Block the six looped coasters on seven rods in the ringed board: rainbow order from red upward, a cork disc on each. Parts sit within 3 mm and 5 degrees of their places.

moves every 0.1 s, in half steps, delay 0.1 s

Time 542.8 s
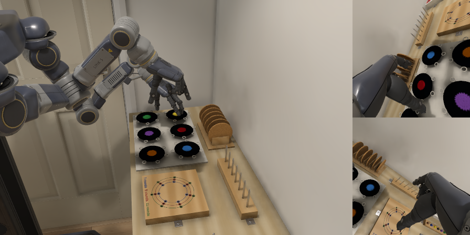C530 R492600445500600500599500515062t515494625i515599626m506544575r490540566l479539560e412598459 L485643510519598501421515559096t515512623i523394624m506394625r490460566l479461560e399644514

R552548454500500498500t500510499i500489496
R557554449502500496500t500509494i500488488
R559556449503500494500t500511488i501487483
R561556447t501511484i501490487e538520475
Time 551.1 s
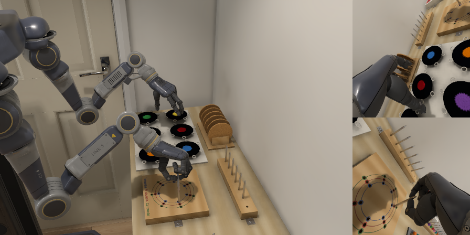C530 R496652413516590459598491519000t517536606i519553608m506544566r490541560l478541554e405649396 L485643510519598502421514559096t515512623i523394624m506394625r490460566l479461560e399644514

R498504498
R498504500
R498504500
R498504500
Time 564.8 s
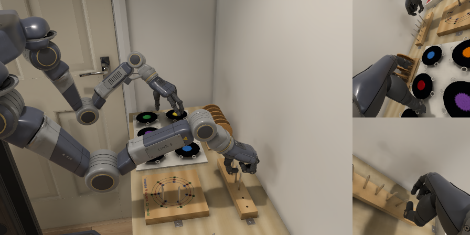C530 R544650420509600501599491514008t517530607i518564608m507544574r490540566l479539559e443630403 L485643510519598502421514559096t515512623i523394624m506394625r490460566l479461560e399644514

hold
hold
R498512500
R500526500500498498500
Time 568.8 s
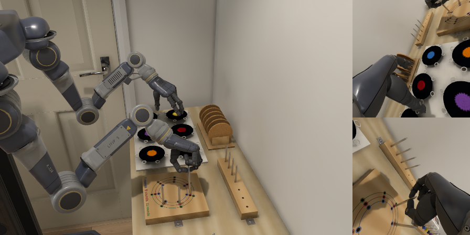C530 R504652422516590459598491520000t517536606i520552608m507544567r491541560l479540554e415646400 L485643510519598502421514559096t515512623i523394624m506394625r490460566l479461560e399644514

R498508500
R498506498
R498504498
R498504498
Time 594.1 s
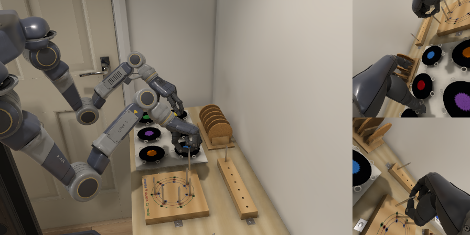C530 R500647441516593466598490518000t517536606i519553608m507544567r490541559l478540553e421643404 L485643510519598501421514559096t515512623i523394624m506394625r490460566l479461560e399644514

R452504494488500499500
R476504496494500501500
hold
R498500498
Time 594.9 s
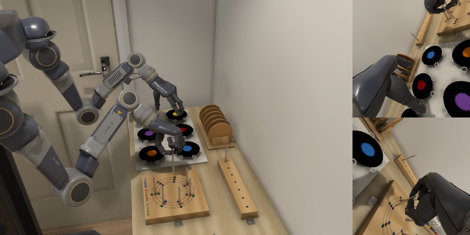C530 R491649440516590459598491519000t517536606i519553608m507544567r490541559l478540553e418645403 L485643510519598502421514559096t515512623i523394624m506394625r490460566l479461560e399644514

R500516498
R500514498
R498512498
R498508500
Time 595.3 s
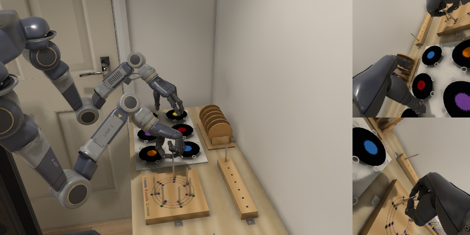C530 R491653440516590459598492519000t517536606i519553608m507544567r490541559l478540553e417646401 L485643510519598501421514559096t515512623i523394624m506394625r490460566l479461560e399644514

R498506500
R498504500
R498504498
hold
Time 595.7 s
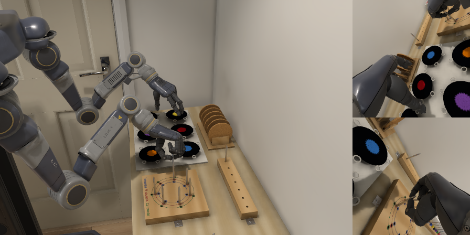C530 R491654441516590459598491519000t517536606i519553608m507544567r490541559l478540553e416646401 L485643510519598501421514559096t515512623i523394624m506394625r490460566l479461560e399644514

R498502498
R498502498
R498502496506500501500
R499498490514500501500
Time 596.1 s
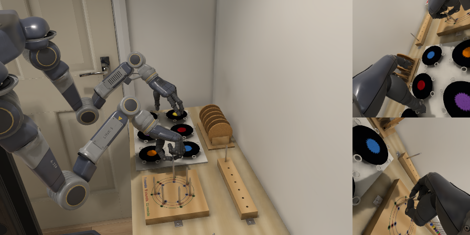C530 R491654440516590460598491519000t517536606i519553608m507544567r490541559l478540553e416646401 L485643510519598501421514559096t515512623i523394624m506394625r490460566l479461560e399644514

R499496484522500502500
R502498480528500504500
R502498476530500505500
R500498476532500505500
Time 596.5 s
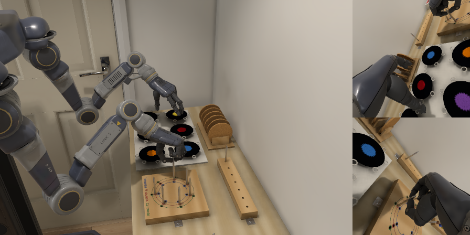C530 R492654437513597478598491517000t517536606i519553608m507544567r490541559l478540553e412648397 L485643510519598501421514559096t515512623i523394624m506394625r490460566l479461560e399644514

R500498478532500505500
R500500480528500504500
R499500486520500502500
R499504492514500501500
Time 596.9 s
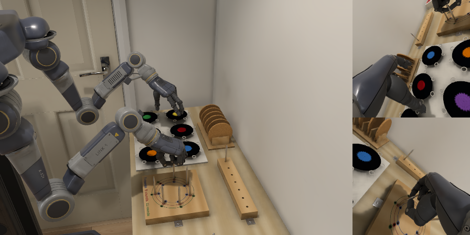C530 R492654434510599498598490515000t517536606i519553608m507544567r490541559l478540553e407649394 L485643510519598501421514559096t515512623i523394624m506394625r490460566l479461560e399644514

R498512496
R498518498
R498512498
hold
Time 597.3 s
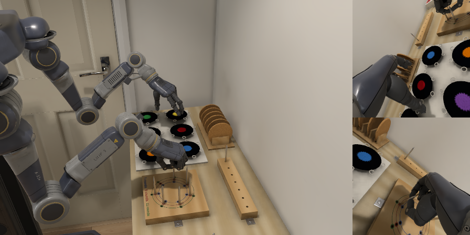C530 R492657434509600501598491515000t517536606i519553608m507544567r490541559l478540553e405649393 L485643510519598502421514559096t515512623i523394624m506394625r490460566l479461560e399644514

hold
R498500500t500502500m500500499r500501500
Rt500501500i500499500m500500499r500501500
Rt500499500i500501500m500500501r500499500
Rt500498500i500502500m500500501r500499500
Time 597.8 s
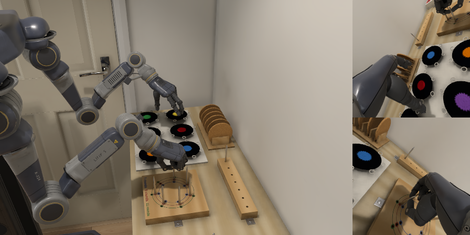C530 R492657434509600501598491515000t517535606i519554608m507544567r490541559l479540553e405649393 L485643510519598502421514559096t515512623i523394624m506394625r490460566l479461560e399644514

Rt500496500i500504499
R498496498t500496500i499504500
R498482498t500495501i499508500m500500502r500500502l500500502
R500464500t500498500m500501503r500500504
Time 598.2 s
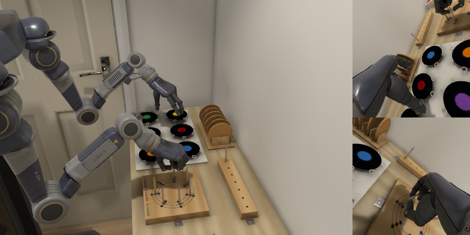C530 R492656434509600501598490515006t517530607i518559608m507544568r490541560l478540554e405649393 L485643510519598502421514559096t515512623i523394624m506394625r490460566l479461560e399644514

R504450502m500501504r500500504
R513446507m500500505r500500504l500500502
R539464517r500500502
R564486530r500500502l500500502
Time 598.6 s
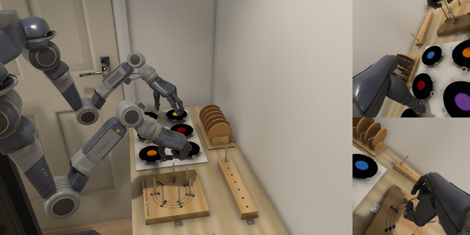C530 R496646436509600501598491515008t517530606i518563608m507544573r490540565l478540557e415647397 L485643510519598502421514559096t515512623i523394624m506394625r490460566l479461560e399644514

R579496537l500500502
R585500537
R587500540
R585500539l501499501
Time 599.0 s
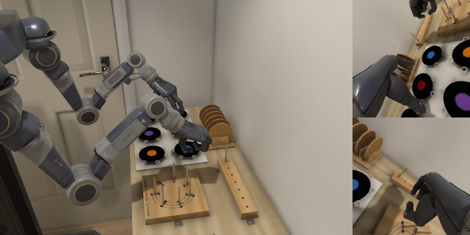C530 R515646444509600501599491515008t517530606i518563608m507544574r490540566l478540558e430639403 L485643510519598502421514559096t515512623i523394624m506394625r490460566l479461560e399644514

R583500537l501499501
R579502535
R568506530
R552512525
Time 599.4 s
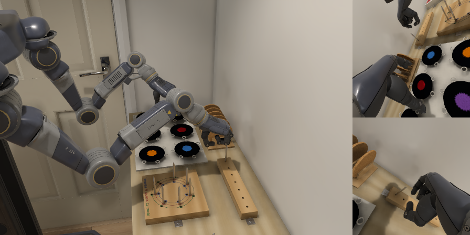C530 R532647452509600501599491515008t517530606i518563608m507544574r490540566l479539559e441630409 L485643510519598502421514559096t515512623i523394624m506394625r490460566l479461560e399644514

R537516517
R525518510
R512512505
hold
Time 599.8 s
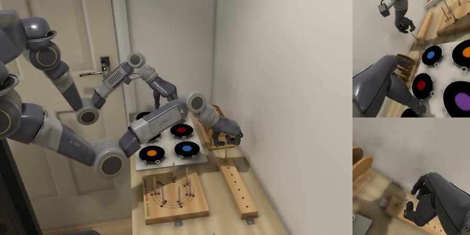C530 R539651456509600501599491515008t517530606i518563608m507544574r490540566l479539559e445626411 L485643510519598502421514559096t515512623i523394624m506394625r490460566l479461560e399644514

R498498498
hold
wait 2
R498512498
R498526498
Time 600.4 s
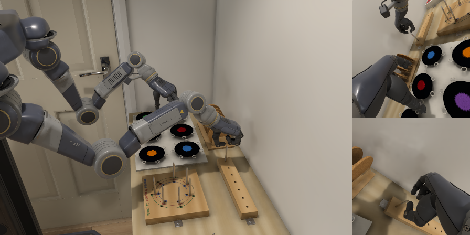C530 R539651456510600501598490515008t517530606i518563608m507544574r490540566l479539559e444626411 L485643510519598501421514559096t515512623i523394624m506394625r490460566l479461560e399644514

R498530498
R498526498t500504500i500496500
R498516498t500505500i500495500
Ri500495500
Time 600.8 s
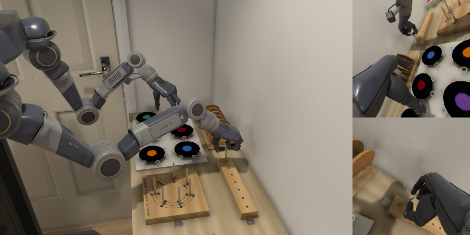C530 R539657455509600501598491515005t517532606i518561608m507544574r490540566l479539559e443628410 L485643510519598502421514559096t515512623i523394624m506394625r490460566l479461560e399644514

Ri500495500
Rt500502500i500495500
Ri500495500
Rt501502500i501495500
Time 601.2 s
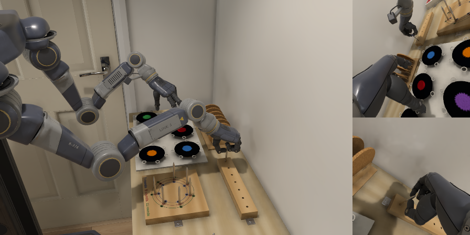C530 R539657455509600501598491515000t517536607i519555608m507544574r490540566l479539559e443628410 L485643510519598502421514559096t515512623i523394624m506394625r490460566l479461560e399644514

Rt500499499i500499499
Rt500501498i500498498m500500499r500500499l500500499
Rm500500497r500500497l500500497
Rt500503499i500498499
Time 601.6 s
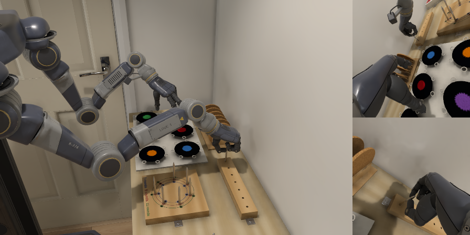C530 R539657455509600501598491515000t517535606i519553608m507544573r490540565l479539559e443628410 L485643510519598501421514559096t515512623i523394624m506394625r490460566l479461560e399644514

R498496498m500500497r500500497l500500498
R498480498i500498499m500500497r500500497l500501498
R498462500m500500497
R492448497i501497499m500500497r500501498l500501498
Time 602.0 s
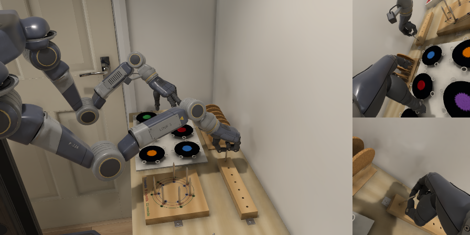C530 R539655455510600501598490515000t517536606i519553608m507544569r490540561l479540555e444627411 L485643510519598501421514559096t515512623i523394624m506394625r490460566l479461560e399644514

R480446496
R458462494492500499500t501503499
R434484492482500496500
R416496491476500496500
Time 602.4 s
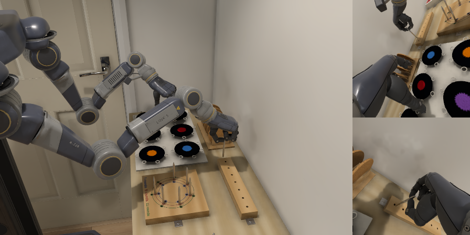C530 R533646454510599497598490515000t517536606i520553608m507544567r490541560l478541554e441630411 L485643510519598501421514559096t515512623i523394624m506394625r490460566l479461560e399644514

R405502490474500498500
R401506489474500498500
R401506489474500498500
R401506489474500498500
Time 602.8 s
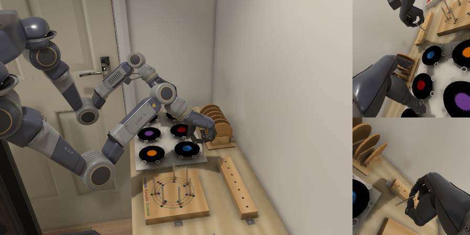C530 R512646452514597479598490517000t518536606i520553608m507544567r490541560l478541554e431638408 L485643510519598501421514559096t515512623i523394624m506394625r490460566l479461560e399644514

R401506487474500498500
R407506480476500498500
R414506469480500498500
R428506454486500499500
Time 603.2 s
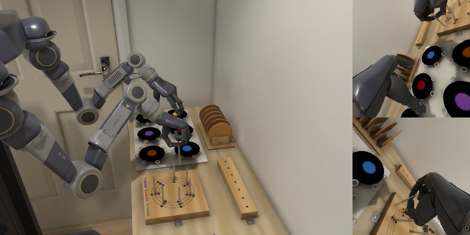C530 R492647448516591462598491519000t518536606i520553608m507544567r490541560l478541554e421643405 L485643510519598501421514559096t515512623i523394624m506394625r490460566l479461560e399644514

R441506445
R458504450
R473502464
R488502481
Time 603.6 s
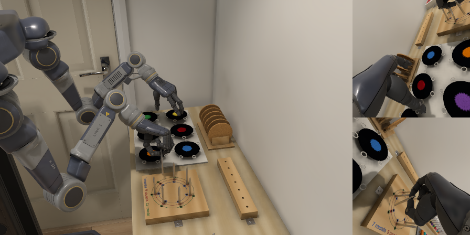C530 R481648437517589459598491519000t518536606i520553608m507544567r490541560l478541554e412647398 L485643510519598501421514559096t515512623i523394624m506394625r490460566l479461560e399644514

hold
hold
R498506500
R498514500
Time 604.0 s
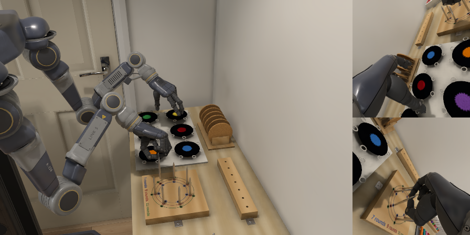C530 R480648436516589458598491519000t518536606i520553608m507544567r490541560l478541554e411648397 L485643510519598501421514559096t515512623i523394624m506394625r490460566l479461560e399644514

R496518498
R496516498
R498512498
R500508498
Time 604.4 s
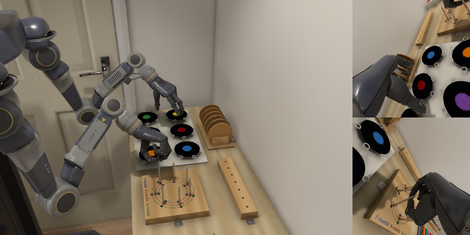C530 R480652436516589458598491519000t518536606i520553608m507544567r490541560l478541554e409648396 L485643510519598502421514559096t515512623i523394624m506394625r490460566l479461560e399644514

R500506498
R498504500
hold
R498502498
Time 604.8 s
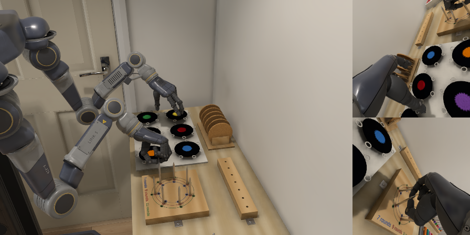C530 R480653436516589458598491519000t518536606i520553608m507544567r490541560l478541554e408648396 L485643510519598501421514559096t515512623i523394624m506394625r490460566l479461560e399644514

R498504498
R498504498502500500500
R498500496506500501500
R499498490514502501500
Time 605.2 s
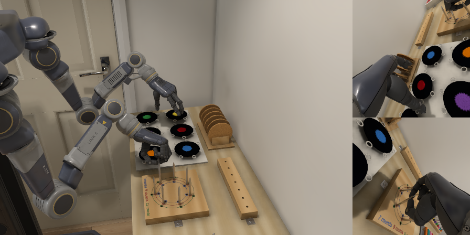C530 R480654436516590459598491519000t518536606i520553608m507544567r490541560l478541554e407649395 L485643510519598501421514559096t515512623i523394624m506394625r490460566l479461560e399644514

R501498484522502504500
R500498480528500504500
R500498478532500505500
R500500478532500505500
